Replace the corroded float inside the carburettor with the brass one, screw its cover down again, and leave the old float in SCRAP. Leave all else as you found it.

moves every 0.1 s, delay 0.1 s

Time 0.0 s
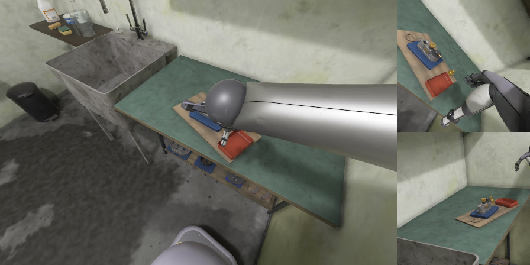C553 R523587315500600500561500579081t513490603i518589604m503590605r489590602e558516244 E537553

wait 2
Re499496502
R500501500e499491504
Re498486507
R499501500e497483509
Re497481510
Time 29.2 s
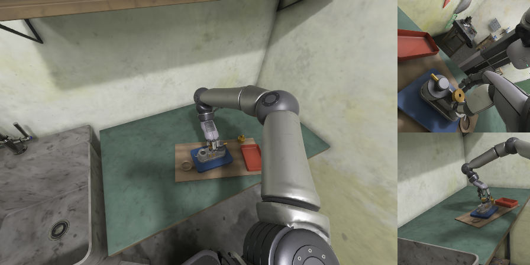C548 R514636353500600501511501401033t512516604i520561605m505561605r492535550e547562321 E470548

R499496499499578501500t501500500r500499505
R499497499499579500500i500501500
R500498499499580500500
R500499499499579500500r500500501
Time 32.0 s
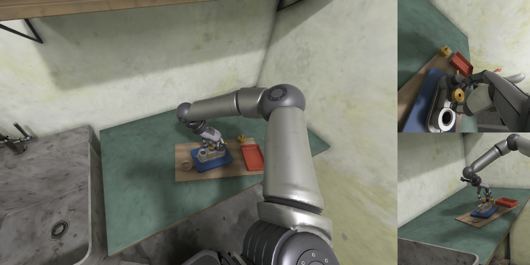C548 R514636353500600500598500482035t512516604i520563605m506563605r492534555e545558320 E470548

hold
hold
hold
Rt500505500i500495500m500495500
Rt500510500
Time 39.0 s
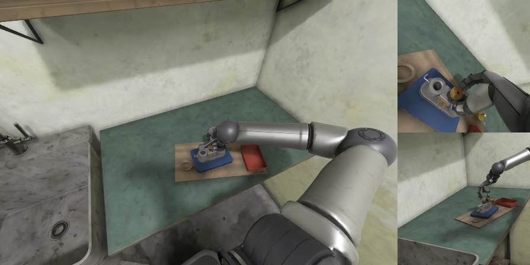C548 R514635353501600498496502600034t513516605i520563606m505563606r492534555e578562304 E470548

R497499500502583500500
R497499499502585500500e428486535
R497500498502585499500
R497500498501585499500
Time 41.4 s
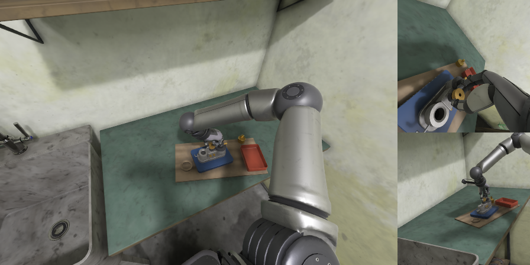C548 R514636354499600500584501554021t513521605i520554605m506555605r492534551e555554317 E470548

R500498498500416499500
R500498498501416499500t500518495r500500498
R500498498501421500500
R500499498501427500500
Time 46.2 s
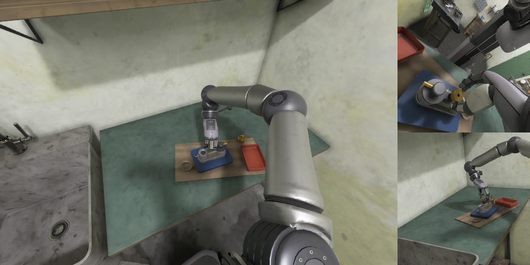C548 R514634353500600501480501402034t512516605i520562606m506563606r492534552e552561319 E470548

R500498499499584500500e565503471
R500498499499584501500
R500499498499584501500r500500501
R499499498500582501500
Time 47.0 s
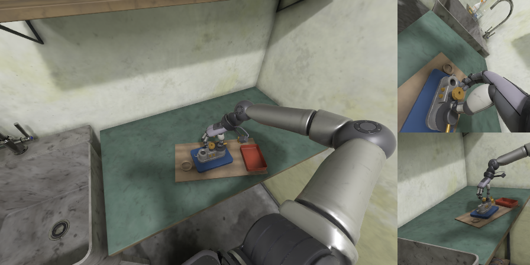C548 R515635353502600500402502520035t513516605i520563606m506563606r491533555e585567299 E470548

R495499499500553502500e520560475
R497498501501559501500e511549482
R500497503502563500500
R500497503502563500500
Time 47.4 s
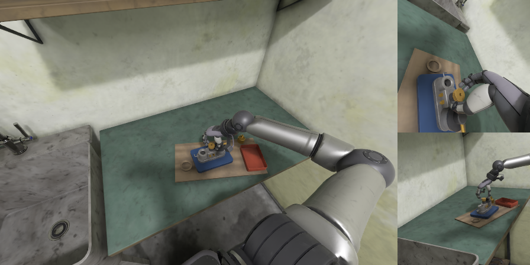C548 R514635352501600498428502569034t513516605i520563606m505563605r491533555e589582293 E470548

R500497503502561501500
R500498502502562501500
R499498502502566501500
R498499501502571501500
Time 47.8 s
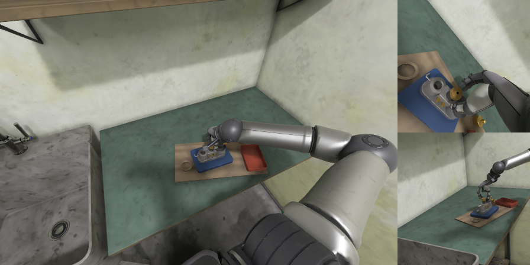C548 R515634353501600498484502599034t513516605i520563606m505563605r491533555e583566300 E470548

R496499501502576501500
R496500500502580500500
R496500499502582500500
R496500498501584500500e435495529
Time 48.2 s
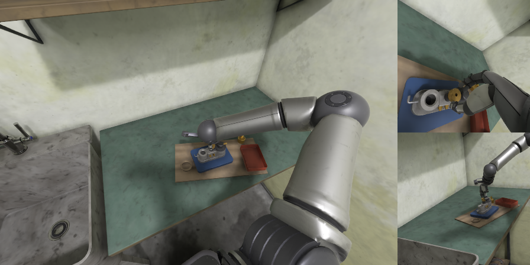C548 R515635354500600499561501580034t513516605i520563606m505563605r491533555e563553313 E470548

R497500498501584500500e445505523
R497502497500578500500
R498503497500565499500
R498504497500547499500
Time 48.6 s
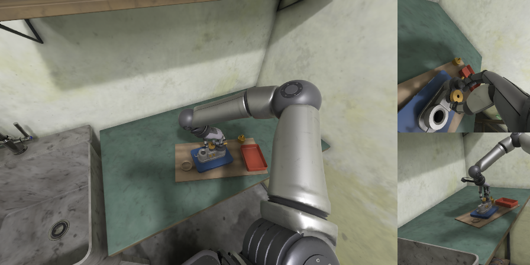C548 R514635353500600500600500509034t513516605i520563606m505563605r491533555e548555319 E470548

R498502498500528500500
hold
R499500499500505500500
hold
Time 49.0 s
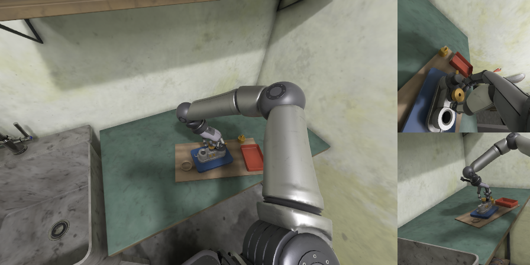C548 R514636353500600500599500485034t513516605i520563606m505563605r491533555e544556320 E470548

hold
R500499499
Rt500506500i500494500m500493501
Rm500490501
R500499499500499500500t500506500i500494500m500495500
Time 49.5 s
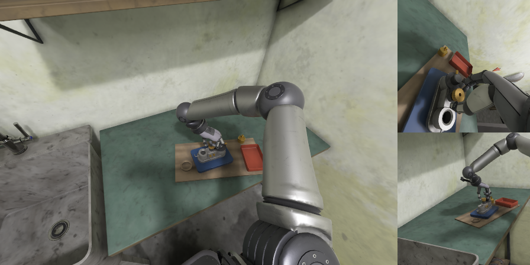C548 R514636353500600500599500485028t513519605i520560606m505559606r491533555e544556320 E470548

R500499499500498500500t500502499i500496499m500498499e504503500
R500499499500495500500t500506498m500498498
R500499499500490500500t501511497i499496499m500495498r500500498
R500499499500480500500t501513497i499496499m500495498
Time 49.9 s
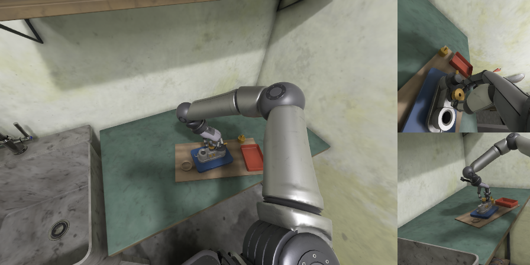C548 R514636353500600500599500487023t513520604i520556605m505555605r491533555e545556320 E470548

R500499499501466500500r500500497
R500499499501451500500i500496499e522491492
R500498499500436500500i500495499r500500498
R500498499500426500500t501514496m500494498r500500498
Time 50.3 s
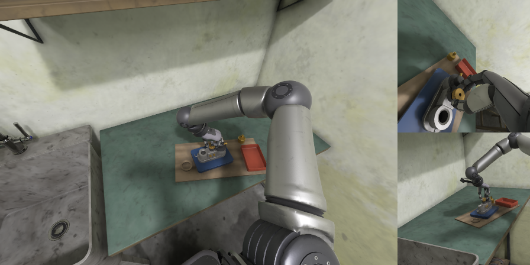C548 R514636353500600500597500523022t513521604i520556605m505555605r491534552e550554318 E470548

R500498499500420500500t501516496i499494498r500500498e555500477
R500498499500418500500r500501498
R500498498500417500500t501517495r500501498
R500498498501421500500t500517495r500501498
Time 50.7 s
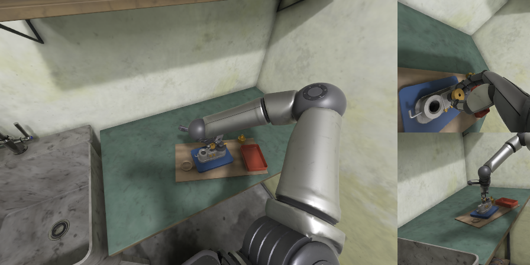C548 R515636354499600499551501586021t514521605i520555605m505554605r491534550e568555311 E470548

R500498498501430500500r500501498e565543458
R500498498502438500500
R499499499502444500500t497515496i499493498r500501499
R498499499502446500500e531571468
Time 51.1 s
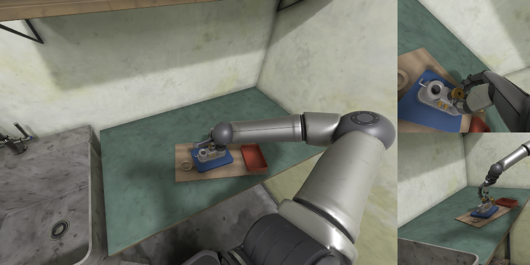C548 R515636353500600499480501598020t516523604i520557605m505555605r491535547e586568298 E470548

R498499499501445501500t496513496i498490498m500493498e519553477
R499499499500444501500
R500499499500443501500
R501499499500441500500
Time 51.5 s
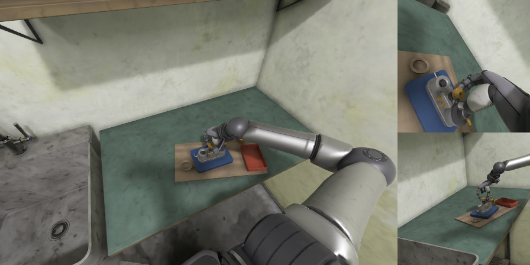C548 R514636353501600499430501572021t513524604i520557605m505556606r491536547e589580293 E470548

R501498500500439501500
R501498500500437501500m500490496
R501498501500435501500
R500498500500430501500t502511497
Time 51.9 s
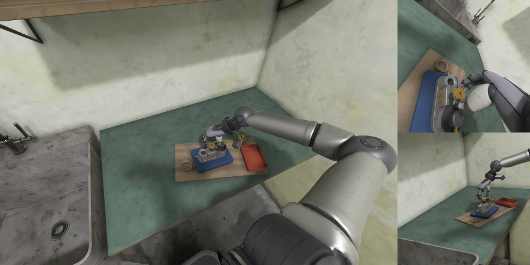C548 R515636353502600499401502516021t511524604i520557606m505557606r491536547e584568301 E470548

R499498500500425502500
R498498500499420502500
R498498499499417502500
R498498498499416501500
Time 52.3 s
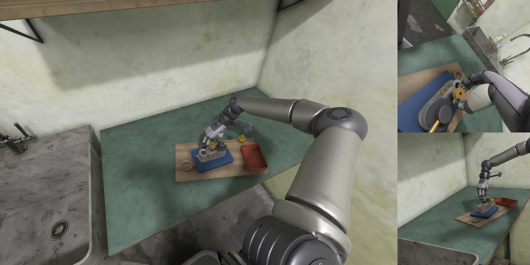C548 R515636353501600501418502443021t512524604i520557606m505558606r491536547e567563313 E470548

R499498498499416500500
R499498498499417499500
R499498499499418499500
R499498499499429499500t502512497i499494498m500493498e464497509
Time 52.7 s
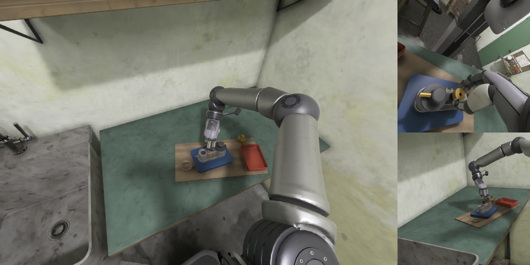C548 R514636353500600501490501400021t511522604i520556605m505556605r491536547e549562320 E470548

R499498499499443499500t502514497i499493498
R499497499499463499500t502515496m500493497
hold
Rt502510497i500495498m500495498
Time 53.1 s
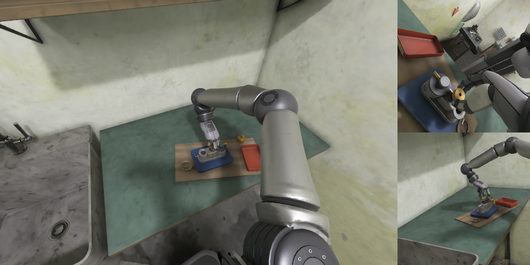C548 R514636353500600500547500412021t512522604i520555605m505555605r491536547e543561322 E470548

R500498499500497500500
Ri499495499
hold
hold
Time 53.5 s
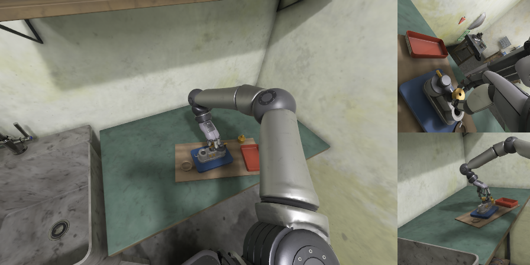C548 R514635353500600500551500414021t513522604i520556605m505555605r491536547e543561322 E470548

R500490498500506500500
R502483495500515500500
R511480485500531500500
R521484473500545500500
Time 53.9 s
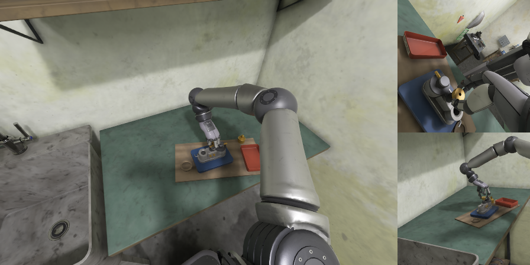C548 R514633353500600500544500410021t513522604i520556605m505555605r491536547e546559321 E470548

R530491462500556500500
R534499457500562500500t501512497i499494498m500494498e586512463
R531512458500565500500t501514497i499493498
R525526464499566500500t501515496m500493498
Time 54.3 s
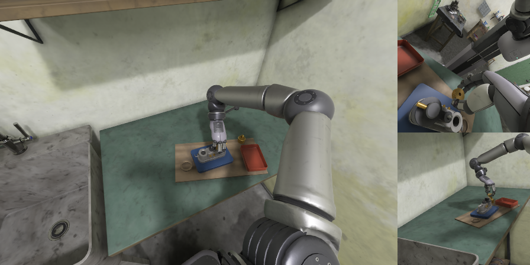C548 R523630343500600501490501401021t513522604i520556605m505555605r491536547e569561311 E470548

R515540474499566501500i499493498
R507550484499565501500
R501553492499562501500
R499552497499556501500
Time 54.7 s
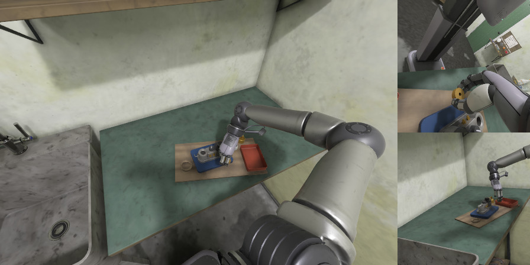C548 R528642335500600501429501429021t513522604i520556605m505555605r491536547e586574298 E470548

R499542499499540501500
R499531499
R500518500500510500500
Rt500512497i499494498m500494498
